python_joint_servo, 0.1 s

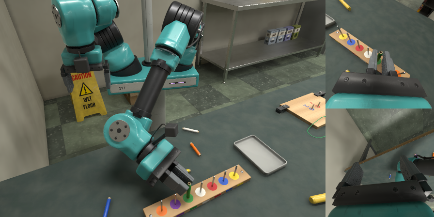R joints -12 22 112 -25 53 28, 553 -236 183, 0 0 -100, 0 100 0, 94. L joints -24 75 70 -98 74 -49, 836 -25 55, 64 66 -39, 72 -70 1, 15. Camera 1130 -121 485, -80 13 -58, 17 98 -1
right.servo_j([-0.210, 0.393, 1.951, -0.435, 0.922, 0.496])
right.gripper.move(0.094)
left.servo_j([-0.425, 1.301, 1.217, -1.716, 1.288, -0.855])
left.gripper.move(0.015)

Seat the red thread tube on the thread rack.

left.servo_j([-0.439, 1.289, 1.235, -1.707, 1.296, -0.849])
left.gripper.move(0.023)
